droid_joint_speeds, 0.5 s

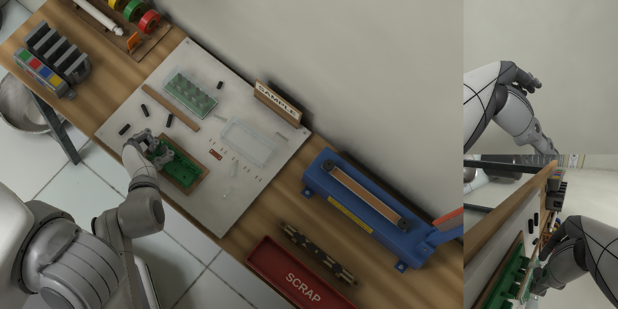R joints -21 22 -39 122 -16 -27 -47, 433 -137 40, 83 -19 -53, 24 97 2, 4, tips 17 36 122, 18 66 124, 7 47 78, -11 43 71. L joints 73 53 -2 139 -120 88 -65, 442 55 699, 36 -89 -28, -91 -26 -33, 104, tips 9 10 133, 25 -112 135, 7 -113 135, -11 -113 131. Torso joints 879. Camera -13 -516 1665, 29 13 -95, 44 -90 1

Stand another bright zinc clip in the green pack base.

[-0.02, 0.01, -0.01, 0.05, -0.01, -0.03, 0.00, 0.94, 0.001, -0.004, 0.000, 0.001, 0.002, -0.002, 0.002, 0.000, 0.002, 0.000, 0.000, 0.000, 0.00, 0.00, 0.00, 0.00, 0.00, 0.00, 0.00, 0.00, 0.000, 0.000, 0.000, 0.000, 0.000, 0.000, 0.000, 0.000, 0.000, 0.000, 0.000, 0.000, 0.000]
